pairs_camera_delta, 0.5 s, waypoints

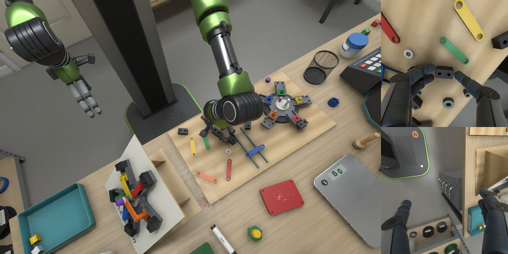R -319 -91 661, 22 63 75, 45 61 -65, 126, tips 0 -75 146, 12 74 147, -12 74 147. L 91 13 720, 10 43 90, -76 -55 35, 38, tips 0 28 146, 12 -27 147, -12 -27 147. Base. Camera 697, -8 -42 -90

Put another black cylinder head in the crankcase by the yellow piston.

R: position x=+0 y=+0 z=+0 rotation rx=-0.1 ry=+0.0 rz=+0.0 index index_x=+0 index_y=+0 index_z=+0 middle middle_x=+0 middle_y=+0 middle_z=+0 | L: position x=+0 y=+0 z=+0 grip=-24 thumb thumb_x=+0 thumb_y=-6 thumb_z=-1 index index_x=+0 index_y=+7 index_z=-1 middle middle_x=+0 middle_y=+6 middle_z=-1 | base forward=+0 left=+0 turn_left=+0.0
